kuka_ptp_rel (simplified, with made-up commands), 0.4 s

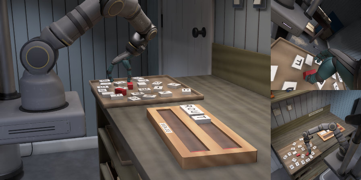R joints 6 49 53 89 -4 76 -114, 346 264 74, 0 0 -100, -92 39 0, 54, tips 12 6 105, 18 73 105, 3 73 105. Torso joints 519. Base. Camera 93 -1165 369, 21 95 -23, 98 -22 -3

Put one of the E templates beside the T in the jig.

PTP_REL {A1 -21.71, A2 12.11, A3 -1.61, A4 -20.94, A5 -6.27, A6 8.69, A7 -0.51}
GRIP(54.4)
